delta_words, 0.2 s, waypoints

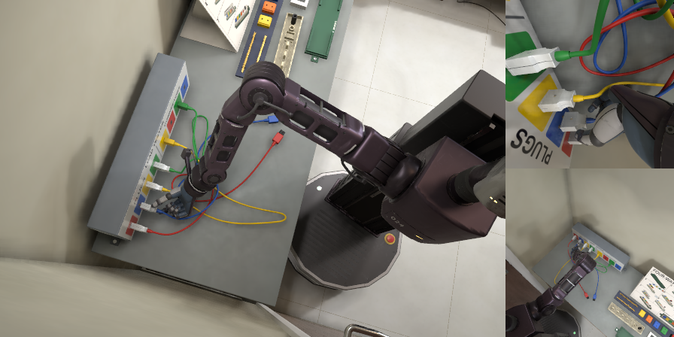R -184 1044 181, -90 10 -43, 18 97 -16, 22, tips 13 16 104, 12 65 105, 5 37 63, -9 33 58, -18 33 50. Base. Camera 1915, 6 96 27, 100 -6 0

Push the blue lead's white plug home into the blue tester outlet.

R right 8 up 5 near 3 tipaway 5 ccw 3 tipleft 5 close 1t500500500i500498500m500500500r500501501l500500500 B500500500
